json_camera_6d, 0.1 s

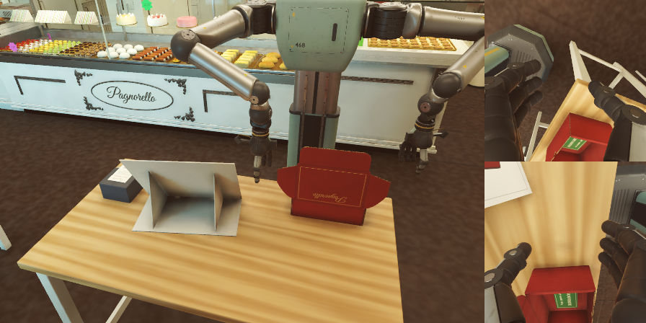R 68 32 1282, 3 84 55, 27 -53 80, 89, tips 0 -54 145, 23 52 147, 0 52 146, -23 52 147. L 621 8 1260, 2 84 55, 6 55 -84, 59, tips 0 40 145, 23 -38 146, 0 -38 147, -23 -37 147. Base. Camera 1642, -3 -83 -55
{"right": {"position": [0.068, 0.032, 1.282], "rotation": [-0.963, -0.124, 0.240, 0.268, -0.532, 0.803], "gripper": 0.089, "thumb": [0.000, -0.054, 0.145], "index": [0.023, 0.052, 0.147], "middle": [0.000, 0.052, 0.146], "ring": [-0.023, 0.052, 0.147]}, "left": {"position": [0.621, 0.008, 1.260], "rotation": [0.998, -0.049, 0.036, 0.056, 0.545, -0.836], "gripper": 0.059, "thumb": [0.000, 0.040, 0.145], "index": [0.023, -0.038, 0.146], "middle": [0.000, -0.038, 0.147], "ring": [-0.023, -0.037, 0.147]}, "base": [0.000, 0.000, 0.000]}

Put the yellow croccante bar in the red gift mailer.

{"right": {"position": [0.006, 0.024, 1.303], "rotation": [-0.961, -0.133, 0.242, 0.275, -0.533, 0.800], "gripper": 0.089, "thumb": [0.000, -0.054, 0.145], "index": [0.023, 0.053, 0.147], "middle": [0.000, 0.052, 0.146], "ring": [-0.023, 0.053, 0.147]}, "left": {"position": [0.621, 0.009, 1.260], "rotation": [0.998, -0.049, 0.035, 0.056, 0.545, -0.837], "gripper": 0.060, "thumb": [0.000, 0.040, 0.145], "index": [0.023, -0.037, 0.147], "middle": [0.000, -0.038, 0.147], "ring": [-0.023, -0.038, 0.147]}, "base": [0.000, 0.000, 0.000]}
